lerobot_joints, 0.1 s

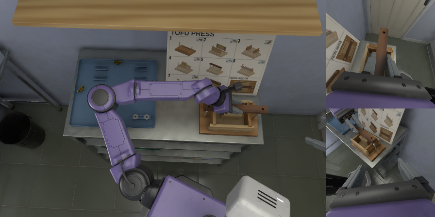R joints 137 74 55 105 121 74 -73, 506 -238 208, 22 73 -64, 96 -29 0, 94. L joints 107 55 82 119 91 49 -17, 489 38 155, 30 -68 -67, -92 -40 0, 29. Torso joints 668. Base. Camera 64 145 1048, 31 16 -94, 44 -90 -1
{"right_j1.pos": 136.7, "right_j2.pos": 74.2, "right_j3.pos": 54.6, "right_j4.pos": 104.8, "right_j5.pos": 121.0, "right_j6.pos": 73.9, "right_j7.pos": -73.2, "right_grip.pos": 100, "left_j1.pos": 107.1, "left_j2.pos": 55.1, "left_j3.pos": 82.0, "left_j4.pos": 119.4, "left_j5.pos": 91.3, "left_j6.pos": 49.4, "left_j7.pos": -16.8, "left_grip.pos": 31, "t1.pos": 668.2, "forward.pos": 0.0, "left.pos": 0.0, "turn_left.pos": 0.0}

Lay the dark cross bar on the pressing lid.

{"right_j1.pos": 136.6, "right_j2.pos": 74.2, "right_j3.pos": 54.6, "right_j4.pos": 104.7, "right_j5.pos": 121.0, "right_j6.pos": 73.8, "right_j7.pos": -73.2, "right_grip.pos": 100, "left_j1.pos": 106.0, "left_j2.pos": 55.2, "left_j3.pos": 81.5, "left_j4.pos": 119.5, "left_j5.pos": 90.8, "left_j6.pos": 47.7, "left_j7.pos": -16.7, "left_grip.pos": 20, "t1.pos": 668.2, "forward.pos": 0.0, "left.pos": 0.0, "turn_left.pos": 0.0}
